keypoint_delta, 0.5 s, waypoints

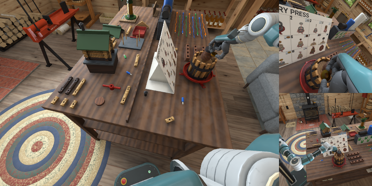R 388 387 515, 0 100 -1, -29 1 96, 13, tips 17 27 106, 17 66 108, 6 45 64, -10 42 57, -22 41 52. Base. Camera 631, 0 82 58, 100 0 0

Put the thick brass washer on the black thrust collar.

R520474583495500515505500489t500501499i501497498m500500500r500499500l501499501 B500500500
